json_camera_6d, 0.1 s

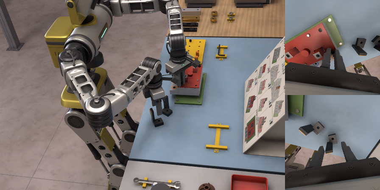R 58 51 1546, 12 75 65, 30 59 -75, 50. L 164 -55 1647, 12 75 65, -78 48 -40, 11. Base. Camera 2017, -12 -75 -65
{"right": {"position": [0.058, 0.051, 1.546], "rotation": [0.945, -0.286, 0.157, 0.303, 0.592, -0.747], "gripper": 0.050}, "left": {"position": [0.164, -0.055, 1.647], "rotation": [0.608, 0.462, -0.646, -0.784, 0.477, -0.397], "gripper": 0.011}, "base": [0.000, 0.000, 0.000]}

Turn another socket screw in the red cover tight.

{"right": {"position": [0.058, 0.051, 1.546], "rotation": [0.945, -0.286, 0.157, 0.303, 0.592, -0.747], "gripper": 0.050}, "left": {"position": [0.164, -0.055, 1.647], "rotation": [0.305, 0.597, -0.741, -0.944, 0.293, -0.153], "gripper": 0.000}, "base": [0.000, 0.000, 0.000]}
